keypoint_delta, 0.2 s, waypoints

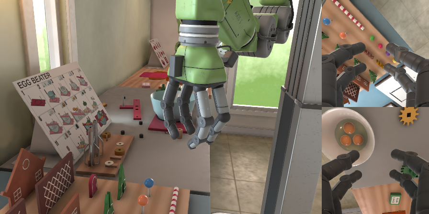R 129 260 1536, 0 100 1, -94 0 33, 46, tips 19 -31 146, 18 31 146, -18 31 147, -18 -31 147. L 58 185 433, 0 100 0, 57 0 -82, 30, tips 19 23 146, 18 -23 146, -18 -22 146, -18 22 146. Base. Camera 1269, 1 31 95, 100 -3 0

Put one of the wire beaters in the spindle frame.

R500501502500500500500500500t500500500i500500500m500500500r500500500 L500499502497500504502500496t500500500i500500500m500500500r500500500 B494514500
